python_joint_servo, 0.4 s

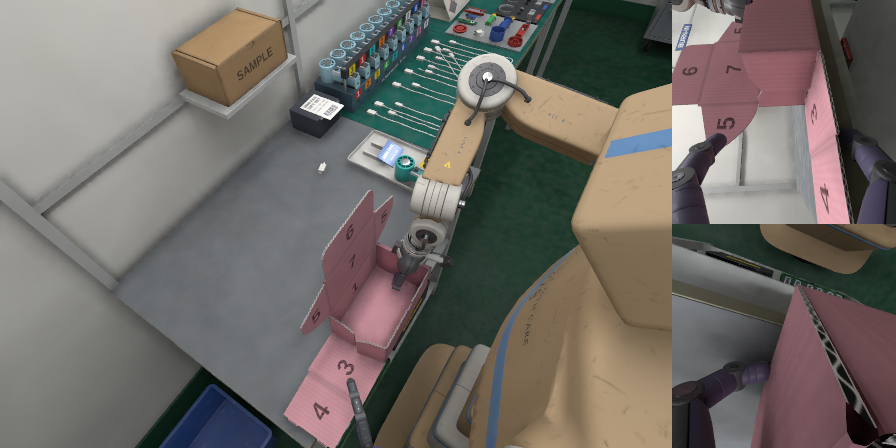R joints 103 5 -123 111 -55 -13 86, 355 -92 807, 20 8 -98, -28 96 2, 7, tips 0 -19 130, 0 4 129. L joints 0 62 -81 117 48 18 29, 289 194 851, 76 -65 -3, -2 2 -100, 111, tips 0 64 146, 0 -64 147. Torso joints 462. Base. Camera 179 316 1644, 37 -45 -81, -82 -56 -7
right.servo_j([1.794, 0.093, -2.139, 1.937, -0.952, -0.223, 1.496])
right.gripper.move(0.007)
right.move_thumb(0.000, -0.019, 0.130)
right.move_index(0.000, 0.004, 0.129)
left.servo_j([-0.002, 1.085, -1.413, 2.048, 0.840, 0.320, 0.509])
left.gripper.move(0.111)
left.move_thumb(0.000, 0.064, 0.146)
left.move_index(0.000, -0.064, 0.147)
torso.move(0.462)
base.move(0.000, 0.000, 0.000)

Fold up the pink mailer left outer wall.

right.servo_j([1.779, 0.094, -2.150, 1.939, -0.941, -0.249, 1.491])
right.gripper.move(0.000)
right.move_thumb(0.000, -0.013, 0.127)
right.move_index(0.000, -0.001, 0.126)
left.servo_j([0.066, 1.178, -1.383, 2.165, 0.750, 0.258, 0.536])
